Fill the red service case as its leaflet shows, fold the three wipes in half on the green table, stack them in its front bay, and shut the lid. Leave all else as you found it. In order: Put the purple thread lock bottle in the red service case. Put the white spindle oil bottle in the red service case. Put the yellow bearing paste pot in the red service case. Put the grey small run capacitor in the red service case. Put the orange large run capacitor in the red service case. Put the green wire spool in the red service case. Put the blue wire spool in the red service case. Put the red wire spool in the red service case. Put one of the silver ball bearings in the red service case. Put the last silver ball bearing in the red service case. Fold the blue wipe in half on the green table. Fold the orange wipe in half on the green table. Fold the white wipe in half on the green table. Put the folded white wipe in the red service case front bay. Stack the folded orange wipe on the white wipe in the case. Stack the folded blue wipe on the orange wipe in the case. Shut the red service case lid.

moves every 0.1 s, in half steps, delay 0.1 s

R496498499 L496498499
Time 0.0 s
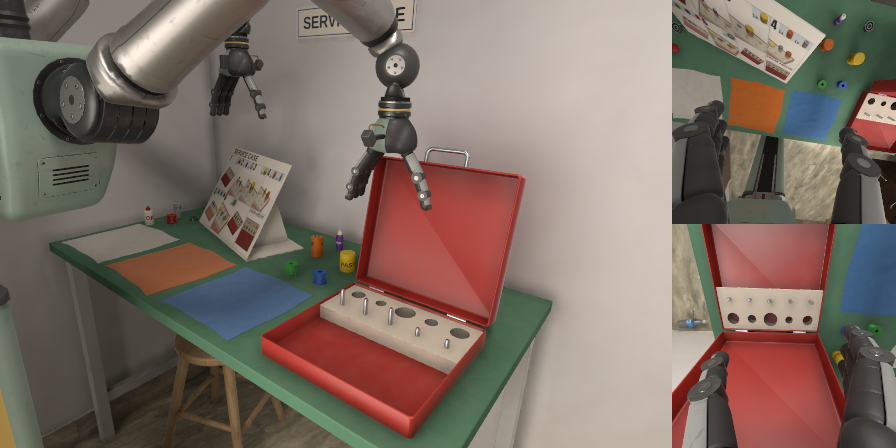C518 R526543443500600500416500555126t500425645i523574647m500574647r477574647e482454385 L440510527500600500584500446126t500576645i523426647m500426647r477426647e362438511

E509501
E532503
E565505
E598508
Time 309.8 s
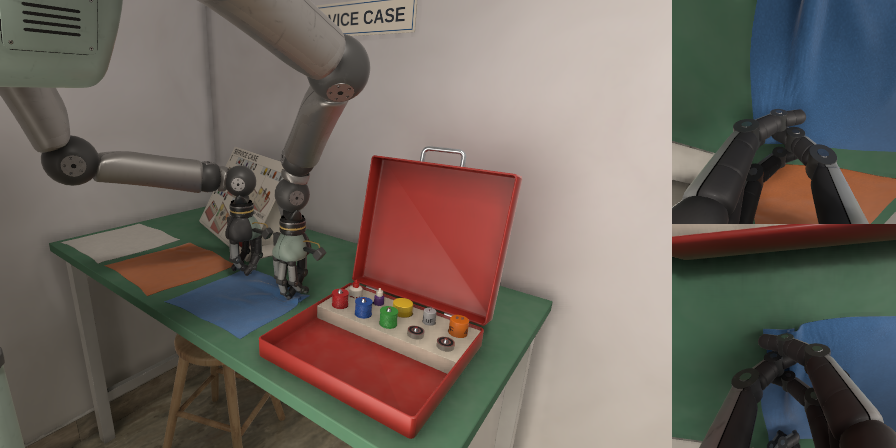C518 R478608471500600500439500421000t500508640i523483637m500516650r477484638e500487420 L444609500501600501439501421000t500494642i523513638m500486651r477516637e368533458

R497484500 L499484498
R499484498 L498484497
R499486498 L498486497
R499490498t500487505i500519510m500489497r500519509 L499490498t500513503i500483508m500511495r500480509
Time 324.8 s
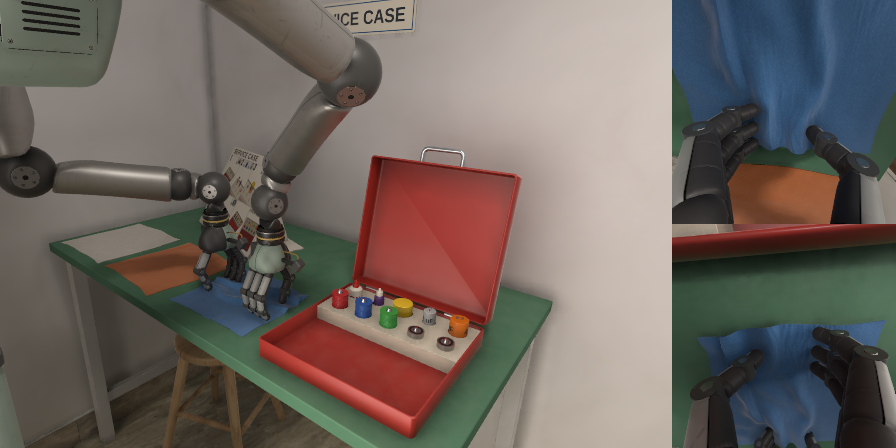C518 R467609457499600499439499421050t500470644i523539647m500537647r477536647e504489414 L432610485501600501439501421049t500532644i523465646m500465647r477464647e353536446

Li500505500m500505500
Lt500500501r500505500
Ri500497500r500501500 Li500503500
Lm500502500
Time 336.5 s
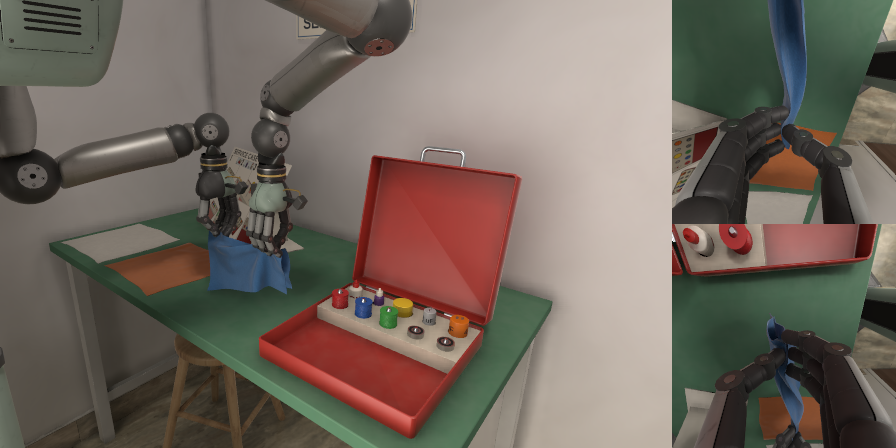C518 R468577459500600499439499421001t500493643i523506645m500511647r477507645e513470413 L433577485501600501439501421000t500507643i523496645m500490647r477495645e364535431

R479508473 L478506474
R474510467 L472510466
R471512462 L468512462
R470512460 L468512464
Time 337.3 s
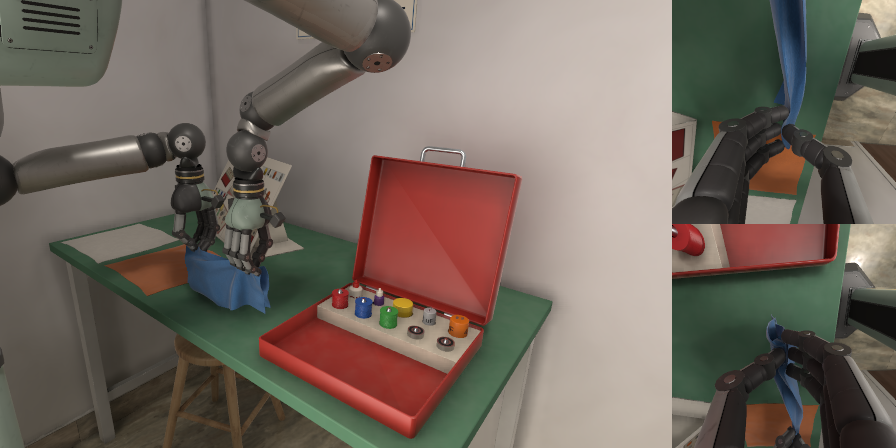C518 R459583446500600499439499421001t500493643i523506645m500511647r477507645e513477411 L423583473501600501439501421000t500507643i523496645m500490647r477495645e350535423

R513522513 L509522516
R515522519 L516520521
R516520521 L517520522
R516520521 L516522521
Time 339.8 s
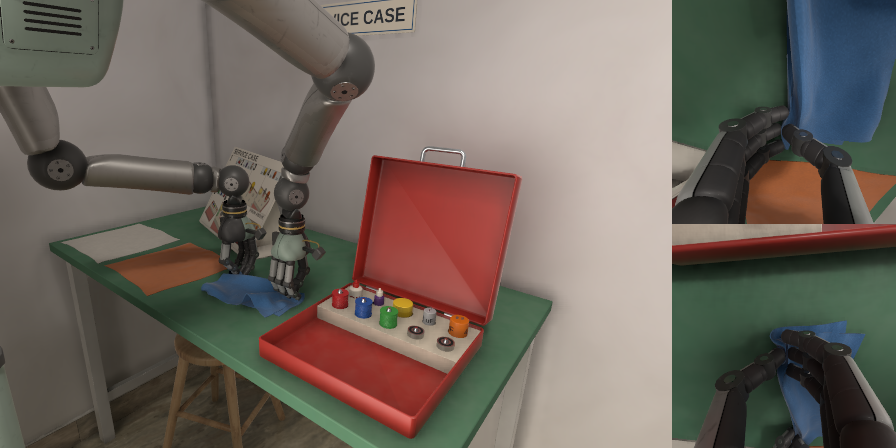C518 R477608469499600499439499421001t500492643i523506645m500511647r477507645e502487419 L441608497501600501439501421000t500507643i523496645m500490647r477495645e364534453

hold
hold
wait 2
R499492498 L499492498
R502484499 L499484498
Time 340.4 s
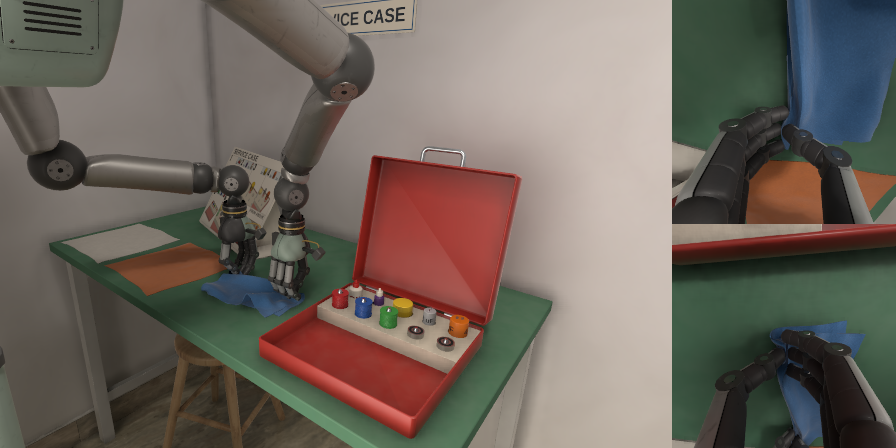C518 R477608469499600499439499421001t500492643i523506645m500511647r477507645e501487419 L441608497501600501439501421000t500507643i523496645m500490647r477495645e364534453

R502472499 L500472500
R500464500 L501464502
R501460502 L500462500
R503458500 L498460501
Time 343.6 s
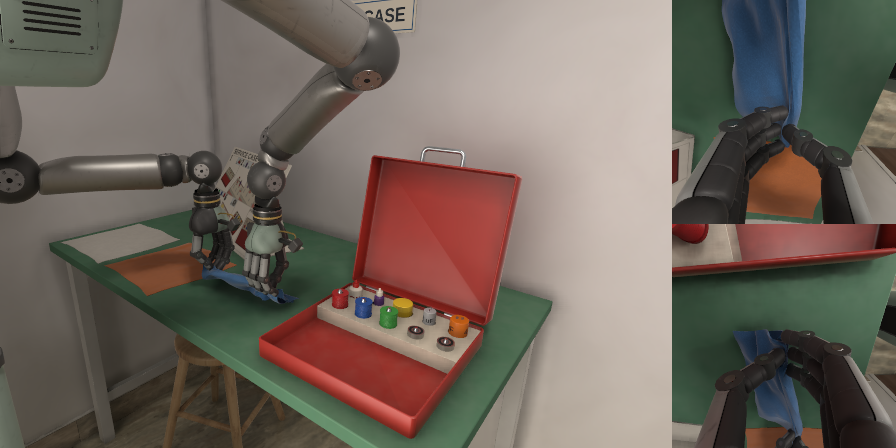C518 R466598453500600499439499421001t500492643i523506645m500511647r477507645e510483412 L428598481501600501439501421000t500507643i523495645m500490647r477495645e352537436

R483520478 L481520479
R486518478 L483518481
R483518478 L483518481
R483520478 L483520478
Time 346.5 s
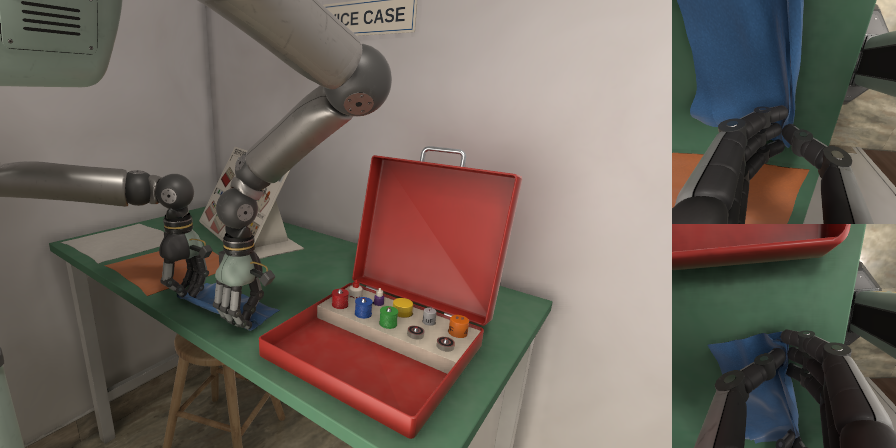C518 R454608438500600499439499421001t500492643i523506645m500511647r477507645e507492408 L416608466501600501439501421000t500507643i523495645m500490647r477495645e334535434

R484500479 L483500481
R488500484 L488498484
R493498488 L493498490
L496500495
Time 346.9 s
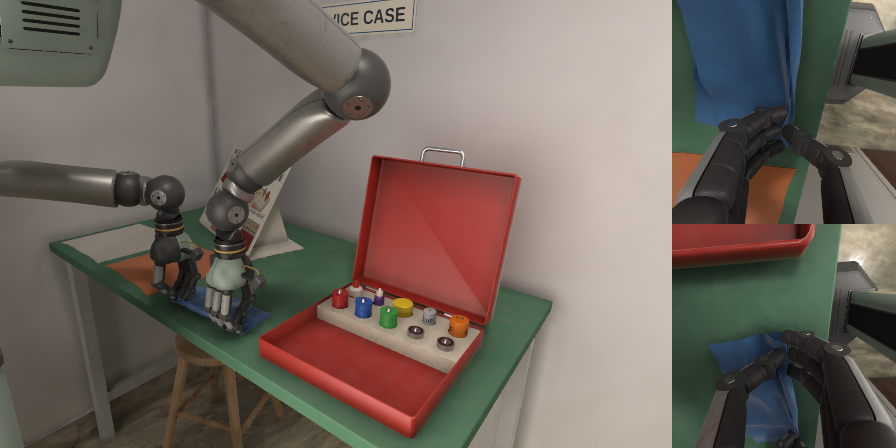C518 R451608433500600499439499421001t500492643i523506645m500511647r477507645e507493407 L413608462501600501439501421000t500507643i523495645m500490647r477495645e329534433

R499500498
hold
hold
hold
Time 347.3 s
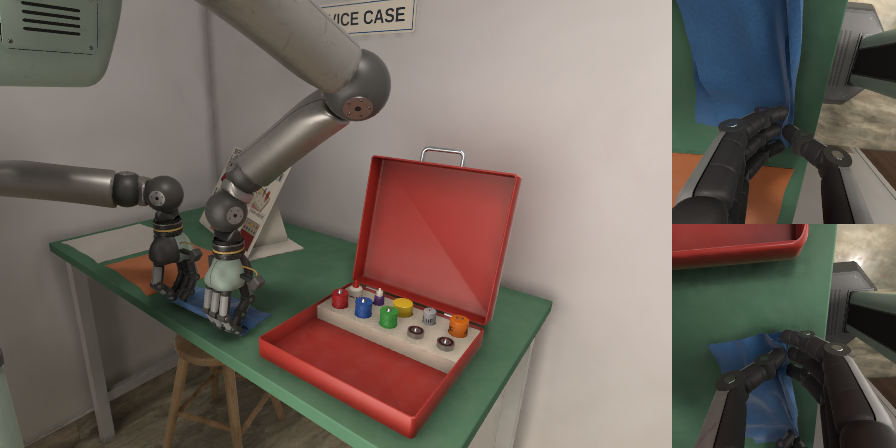C518 R451608433500600499439499421001t500492643i523506645m500511647r477507645e507494407 L413608462501600501439501421000t500507643i523495645m500490647r477495645e329534433

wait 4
L497500500
L497502500t500497499i500500499m500505498r500499500
L497504500t500504500i500495500m500500499r500495501
L499504498t500505501i500495501
L499504498t500509502i500492502m500496500r500492502
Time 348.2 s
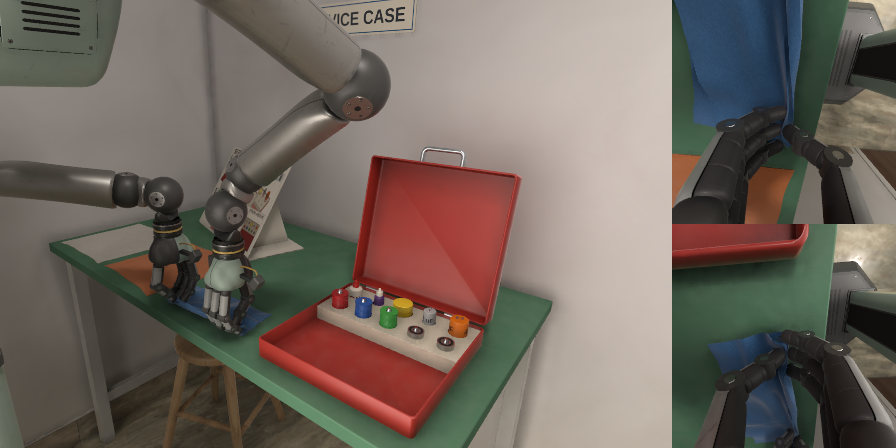C518 R451608433500600499439499421001t500492643i523506645m500511647r477507645e507494407 L413609462501600501439501421001t500509644i523491646m500490646r477492646e329534433

Lt500505502i500496501m500498501r500496501
R499498498 L500500500t500506501i500495501m500495501r500495501
Lt500502500i500499500m500498500r500498500
L503498500t500505500i500496500m500496500r500495500
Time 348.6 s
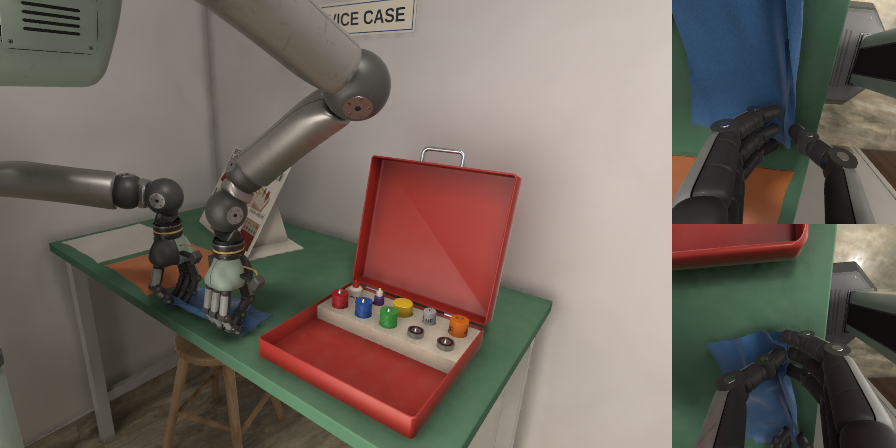C518 R451608433500600499439499421001t500492643i523506645m500511647r477507645e507494407 L413610462501600501439501421012t500515645i523486647m500486647r477486647e329534434

L503498500t500501500i500499500m500499500r500499500
Lt500504500i500496500m500496500r500496500
L501500502t500501500i500499500m500499500r500499500
Lt500504500i500496500m500496500r500496500
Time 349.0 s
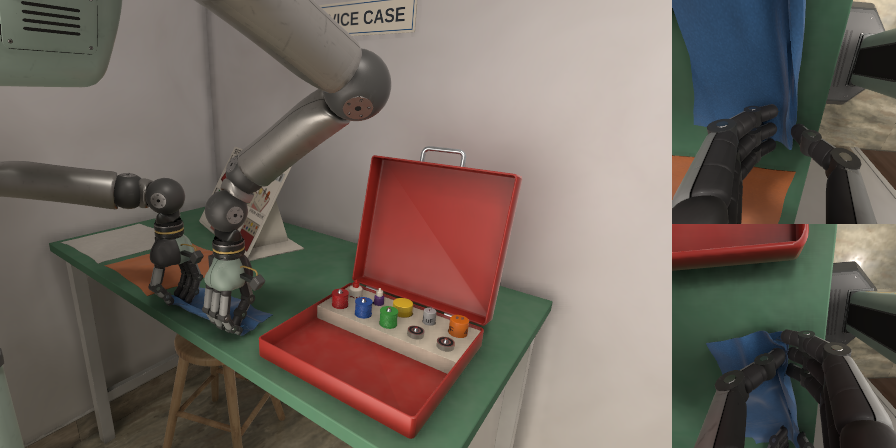C518 R451608433500600499439499421001t500492643i523506645m500511647r477507645e507493407 L413610462501600501439501421017t500518645i523483647m500483647r477483647e330534434

L503498500t500501500i500499500m500499500r500499500
Lt500504500i500496500m500496500r500496500
L501498502t500501500i500499500m500499500r500499500
Lt500504500i500496500m500496500r500496500
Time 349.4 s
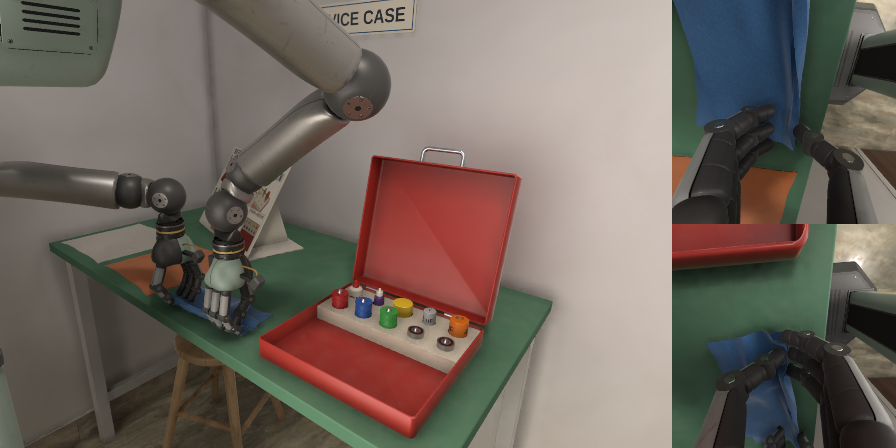C518 R451608433500600499439499421001t500492643i523506645m500511647r477507645e507494407 L414609463501600501439501421023t500521645i523480647m500480647r477480647e330534434

L500500500t500507500i500493500m500494500r500494500
Lt500510500i500490500m500491500r500491500
Lt500509500i500491500m500491500r500491500
hold
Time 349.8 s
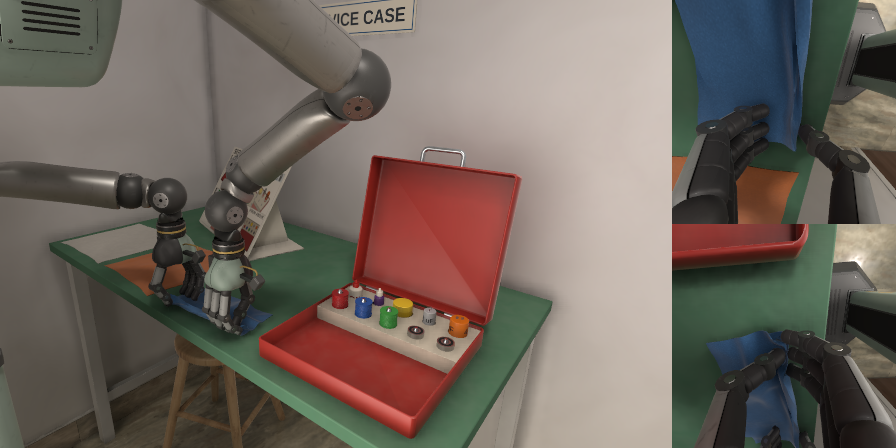C518 R451608433500600499439499421001t500492643i523506645m500511647r477507645e507494407 L414610463501600501439501421036t500528645i523473647m500474647r477474647e331534434

hold
hold
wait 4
L500500500e503502510
L500502500t500501500i500499500m500499500r500499500
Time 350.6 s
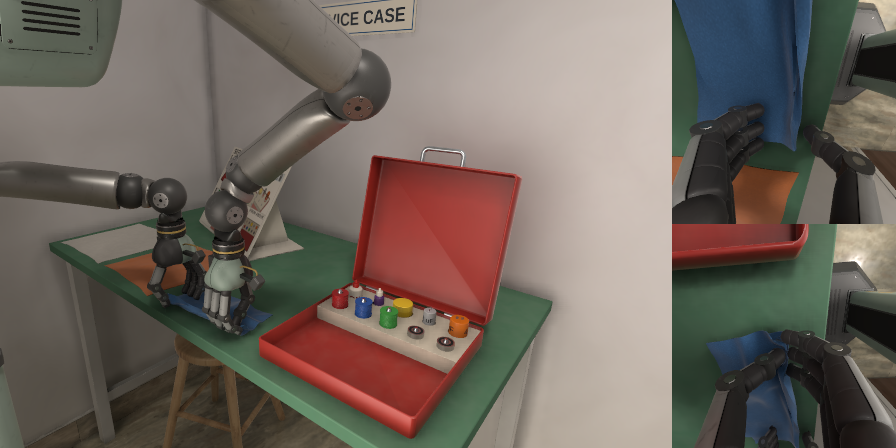C518 R451608433500600499439499421001t500492643i523506645m500511647r477507645e507494407 L414610463501600501439501421045t500532645i523469647m500469647r477469647e330534434

L500502500t500503500i500498500m500498500r500498500
L503502500t500501500i500499500m500499500r500499500
L502502503t500504500i500496500m500495500r500495500
L502500503t500501500i500497500m500497500r500497500
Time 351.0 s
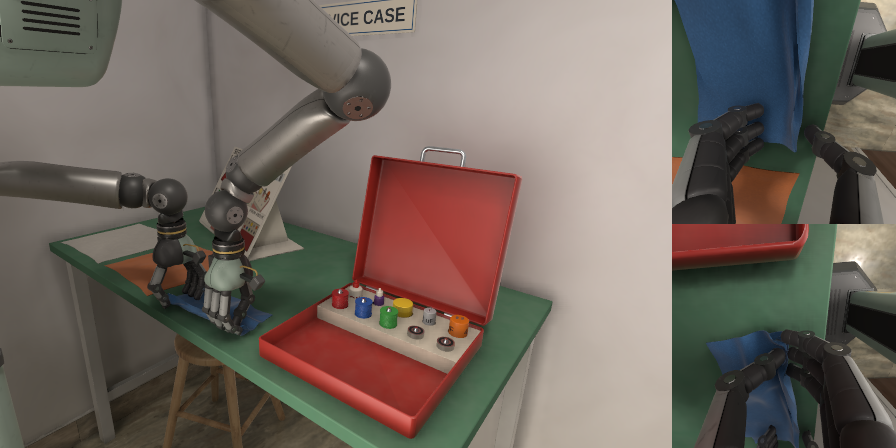C518 R451608433500600499439499421001t500492643i523506645m500511647r477507645e507493407 L414610463501600501439501421046t500533645i523469647m500469647r477469647e331535436

L504500505t500504500i500493500m500493500r500493500
L504502505t500501500i500496500m500496500r500496500
L502500503t500504500i500493500m500493500r500493500
L504500502t500502500i500495500m500495500r500495500
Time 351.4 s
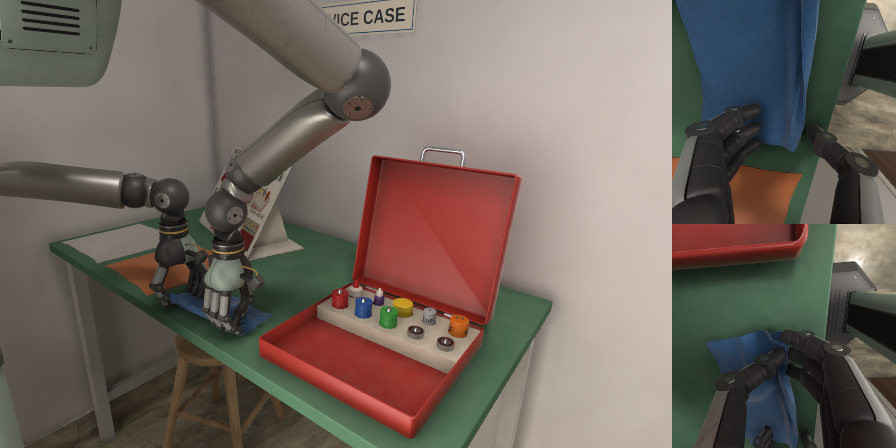C518 R451608433500600499439499421001t500492643i523506645m500511647r477507645e507494407 L415610464501600501439501421053t500536645i523465646m500465646r477465646e332535436

L505500504t500505500i500492500m500492500r500492500
L504500505t500502500i500495500m500495500r500495500
L502500503t500505500i500493500m500493500r500493500
L501500502t500506500i500493500m500492500r500493500
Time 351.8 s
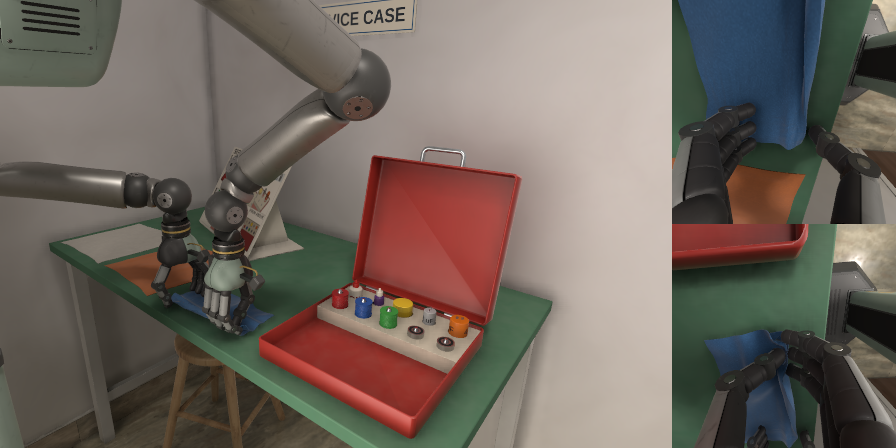C518 R451608433500600499439499421001t500493643i523506645m500511647r477507645e507494407 L416610465501600501439501421062t500539645i523459646m500459646r477459646e333535436

hold
hold
Lm500498500
Li500499500m500499500r500499500
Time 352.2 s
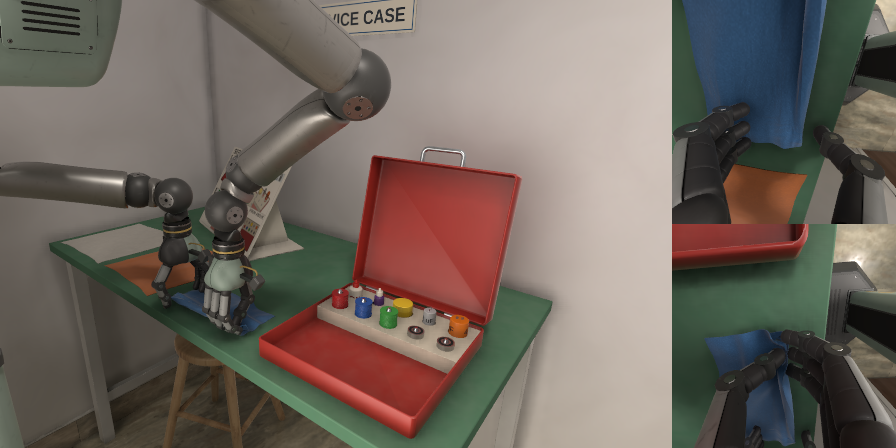C518 R451608433500600499439499421001t500492643i523506645m500511647r477507645e507493407 L416610465501600501439501421074t500544645i523453646m500453646r477453646e334535436

Li500501500m500501500r500501500
Lm500502500r500502500
Li500502500m500503500
Li500503500r500503500
Li500503500m500503500r500503500
Li500503500m500503501r500503500
Lm500503501r500503500
Rr500499500 Li500502500m500503500
Rt500502499i500501500m500496499r500501500 L499498498i500501500
Rt500499501i500503501m500498500r500502501 L499494498m500503500
Rt500492501i500508501m500503500r500507501 L499490498r500500501
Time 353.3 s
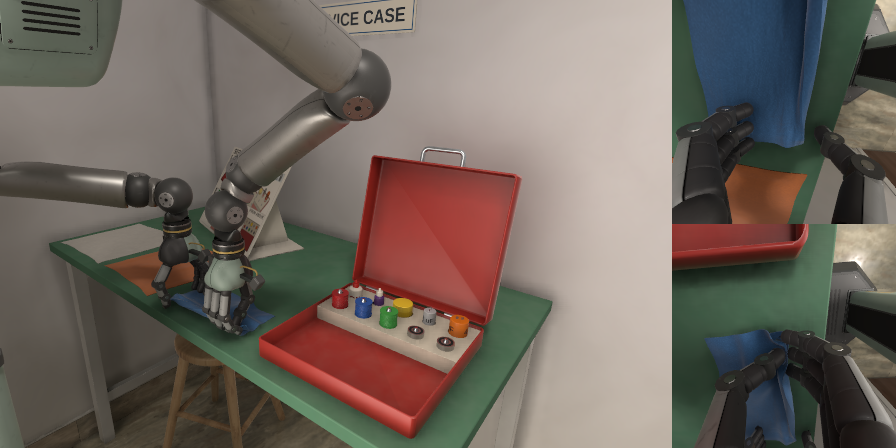C518 R451608433500600499439499421001t500492643i523506645m500511647r477507645e507494407 L416610466501600501439501421070t500545645i523457646m500457646r477457646e334535436

Rt500495501i500504501m500500499r500503501 L499486498m500500501
Rt500492501i500506501m500504500r500505501 L500482500m500499500
Rt500497500i500502500m500501500r500502500 L500480500
R499494498t500495500i500505500m500505500r500505500 L499478498r500500499
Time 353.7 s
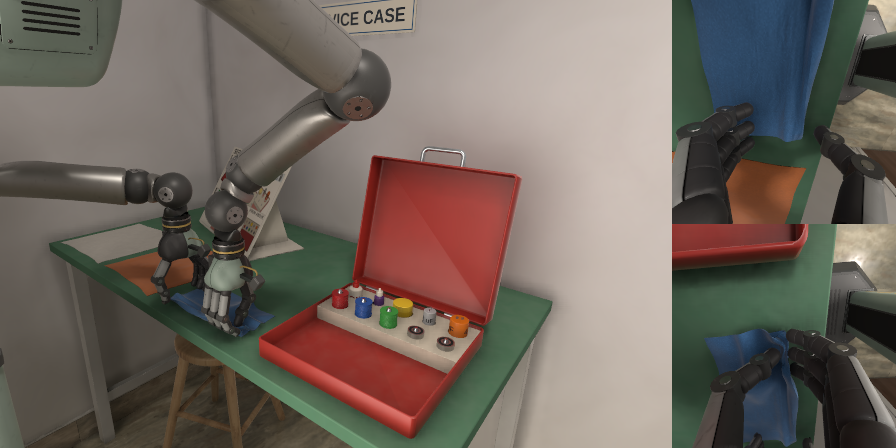C518 R451608433500600499439499421009t500486645i523513646m500513646r477512647e507494407 L416607466501600501439501421069t500545645i523457646m500458647r477457647e334535434

R499488498t500499500i500501500m500502500r500502500 L500474497
R499478498t500496500i500504500m500504500r500504500 L499474498
R499470498t500498500i500502500m500502500r500502500 L500474500
R498466501t500495500i500505500m500505500r500505500 L499476498
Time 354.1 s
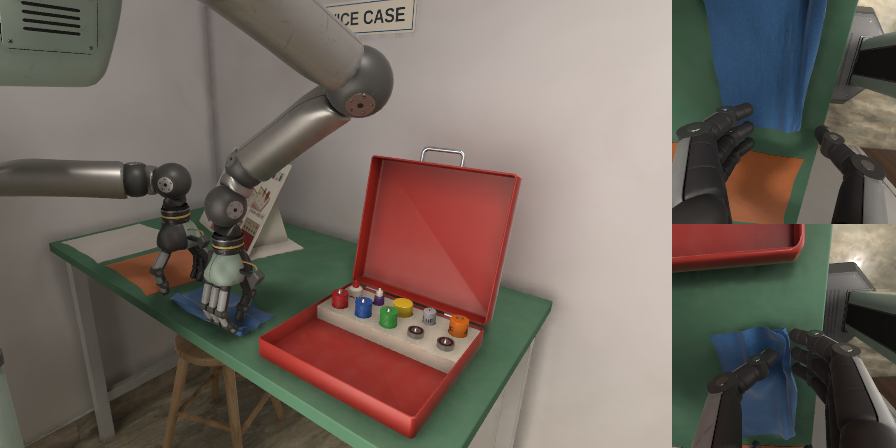C518 R451604433500600499439499421016t500483645i523516646m500516646r477516647e508492407 L416601465501600500439501421070t500545645i523457646m500457647r477457646e335535430

R500466500t500492500i500507500m500507500r500507500 L499478498
R499470498t500490500i500510500m500510500r500510500 L499484498
R499478498t500488500i500511500m500511500r500511500 L499488498
R500488500t500488500i500512500m500512500r500512500 L497492500
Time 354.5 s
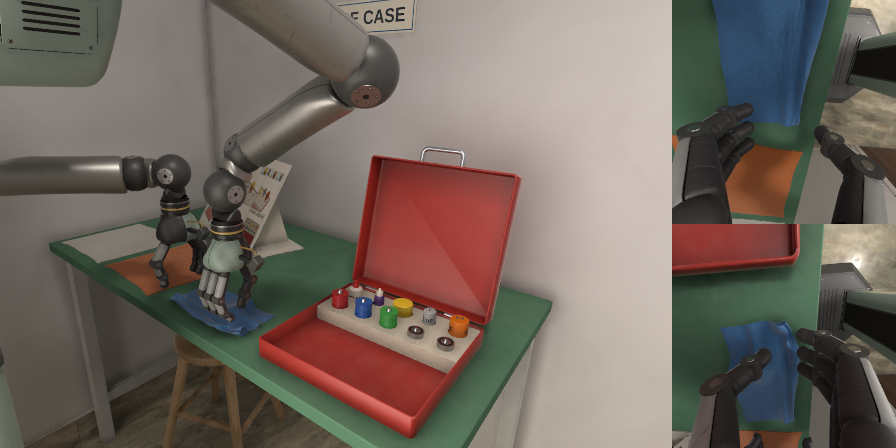C518 R451597433500600499439499421035t500473645i523526646m500526647r477526647e510488407 L416597465501600501439501421070t500545645i523457646m500457647r477457646e336535427

Rt500489500i500510500m500510500r500510500
R497498500t500493500
hold
hold
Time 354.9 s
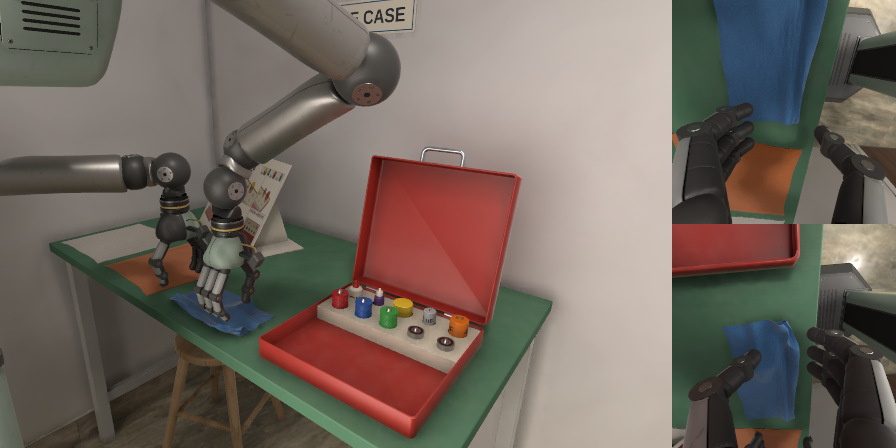C518 R451597433500600499439499421055t500463645i523535646m500536647r477536647e510488407 L416597466501600501439501421070t500545645i523457646m500457647r477457646e336535426

hold
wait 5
R504498505t500497500i500503500m500502500r500502500 L504498505t500498500i500503500m500503500r500503500
R509498516 L509498511t500495500i500505500m500505500r500505500
R516498528t500498500i500502500m500502500r500502500e501486512 L516498521
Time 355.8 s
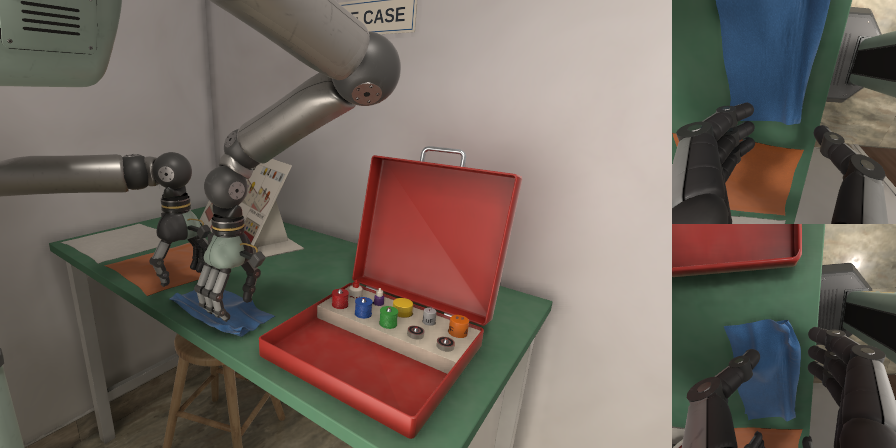C518 R451596434500600499439499421057t500462645i523537646m500536647r477536647e510488407 L417597466501600501439501421068t500544645i523458646m500458647r477458646e337535427

R524496537500502500500 L523498530500502500500t500498500i500501500m500501500r500501500
R528496544 L528496537t500495499i500503500m500503500r500503500
R530496545 L528496539t500499500i500501500m500501500r500501500
R528496547 L528496539t500496500i500502500m500502500r500502500
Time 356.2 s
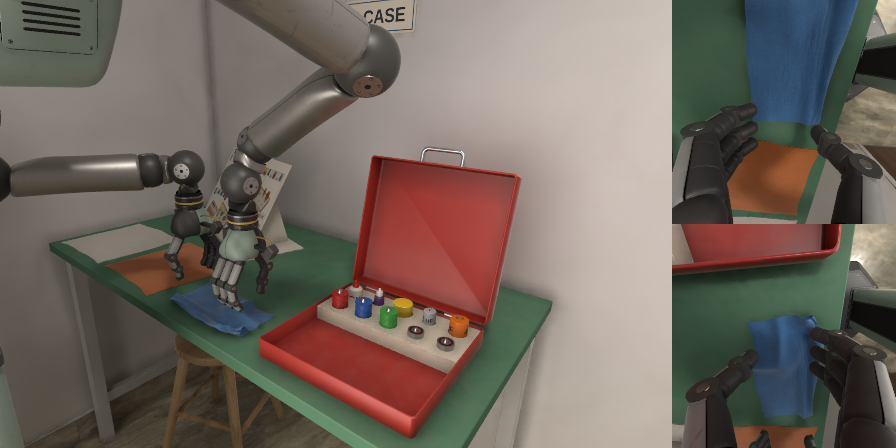C518 R457596443500600499438499421059t500461645i523538646m500538646r477537647e510485409 L422596474501600500438501421060t500540645i523462646m500462647r477462646e344536429

R528496547502502499500 L528496539500502500500t500501500i500499500m500499500r500499500
R527496545 L528496537t500501500
R526496541 L526498533t500501500m500499500
R520496530 L517498525
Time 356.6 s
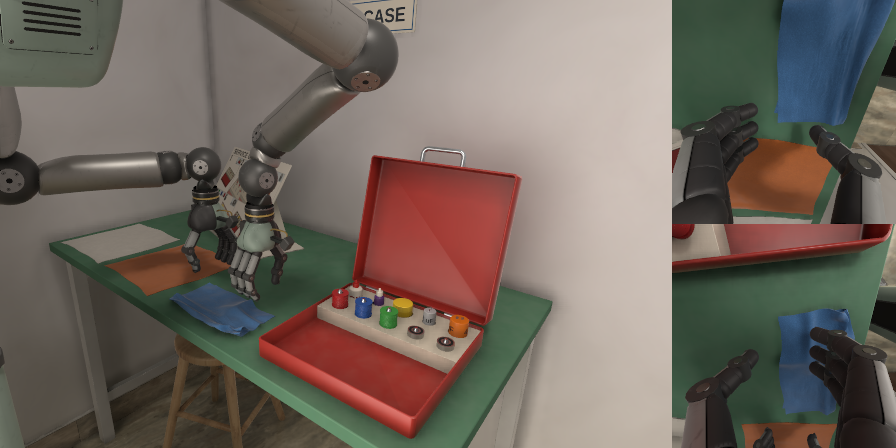C518 R464595454500600500438500422059t500461645i523538646m500538646r477538647e509483413 L430596483500600500437500422060t500539645i523462646m500462647r477462646e354537436

R512498519 L509498516
R503498508 L505498506
L500498500
hold
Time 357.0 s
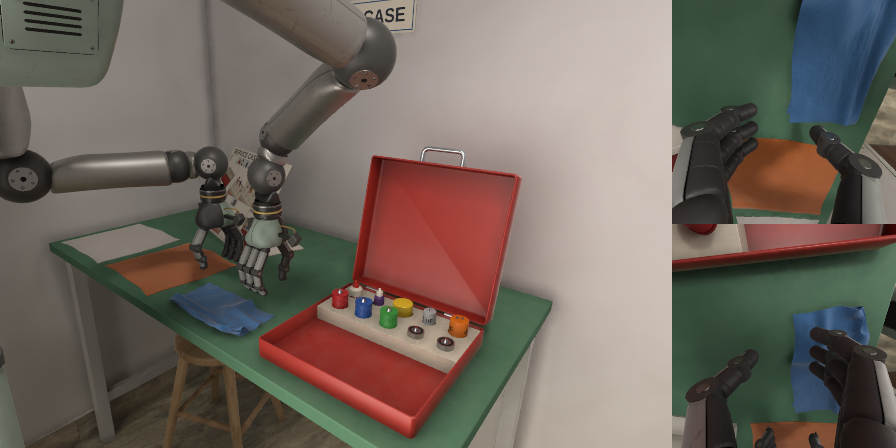C518 R466595457500600500438500422059t500461645i523538646m500538646r477538647e509482413 L431596485500600500438500422060t500539645i523462646m500462647r477462646e356537438

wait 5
R499498498
hold
B500505500
B499515499
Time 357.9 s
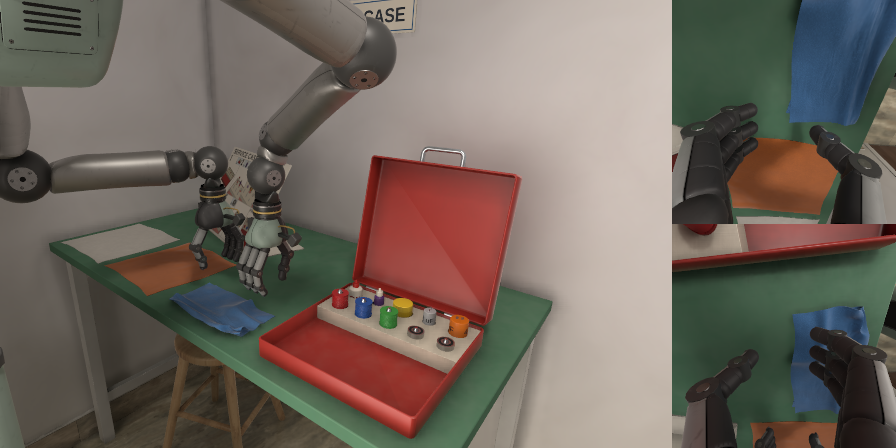C518 R466595457500600500438500422059t500461645i523538646m500538646r477538647e508482414 L431596485501600500438501422060t500539645i523462646m500462647r477462646e355537438

B499527497
B498539496
B498549496
B498555496
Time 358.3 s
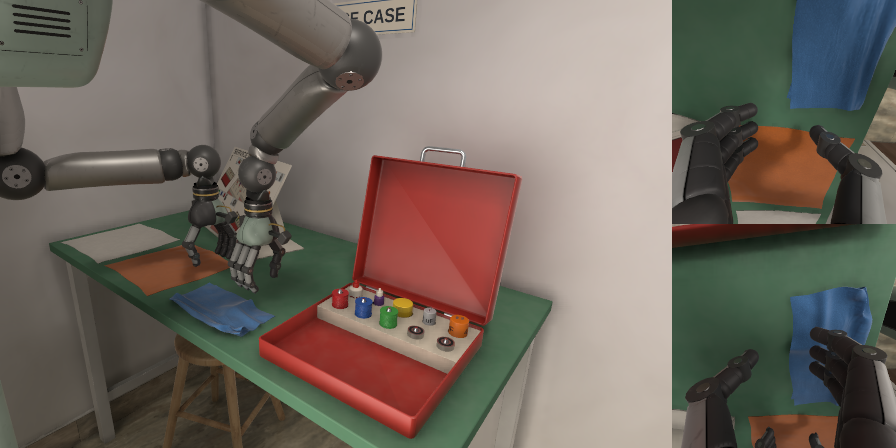C518 R458595462500600500437500422059t500461645i523538646m500538646r477538647e500482419 L424596491500600501437501422060t500539645i523462646m500462647r477462646e347537444

B498559495
B497563494
B497564494
B497563495
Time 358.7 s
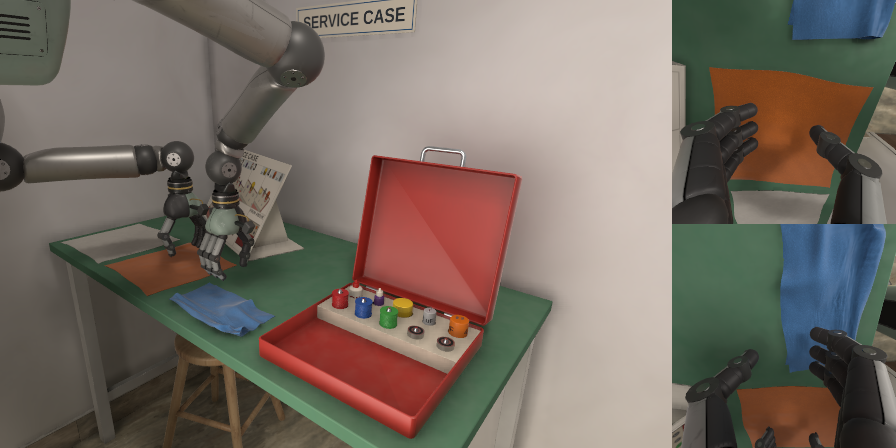C518 R438595477500600500436500423059t500461645i523538646m500538646r477538647e479482432 L403596506501600500436500423060t500539645i523462646m500462647r477462646e327537460

B497560495
B498555496
B498547496
B498539497
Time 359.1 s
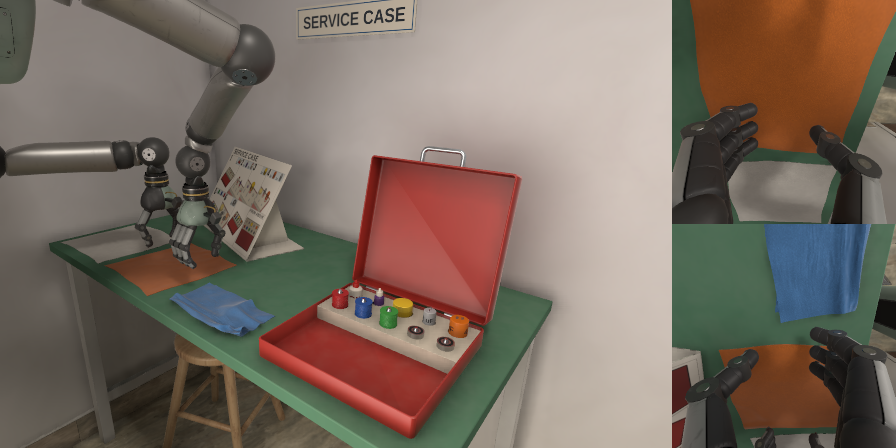C518 R415595493500600500435500424059t500461645i523538646m500538646r477538647e454482449 L381596523501600500435501424060t500539645i523462646m500462647r477462646e303537479

B499528497
B500516498
L503498495501500502500
hold
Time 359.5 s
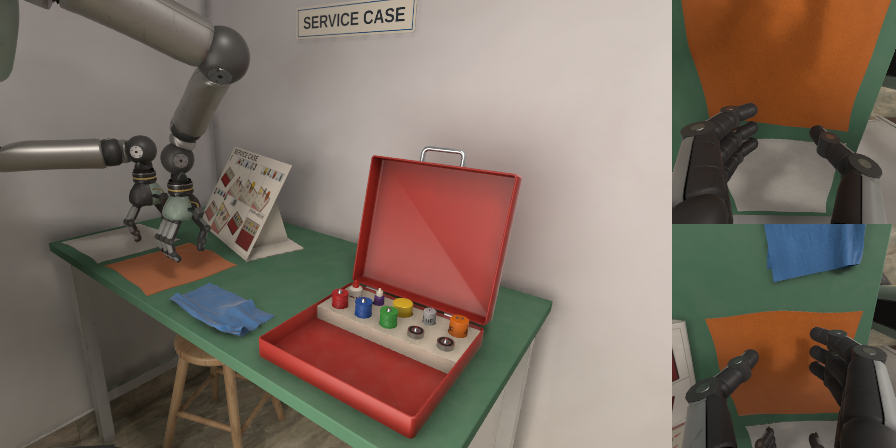C518 R407595499500600500434500425059t500461645i523538646m500538646r477538647e448482453 L373596529501600500434501425060t500539645i523462646m500462647r477462646e297537484

hold
hold
hold
hold
